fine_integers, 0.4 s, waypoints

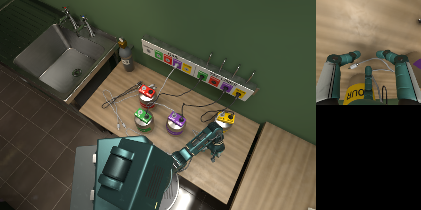R 420 156 105, -14 -2 -99, -58 82 6, 46, tips 0 -31 153, 27 15 152, -27 16 153. Base. Camera 113 -41 1293, 1 41 -91, 100 -8 -2
41981,15600,10527,9136,-28625,-342,4560,0,-3127,15257,2684,1549,15217,-2689,1553,15259,0,0,0

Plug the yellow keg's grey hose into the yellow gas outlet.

43491,17152,9258,14115,-27980,888,3056,0,-2354,15257,2068,1225,15227,-1956,1118,15264,-1,1,5
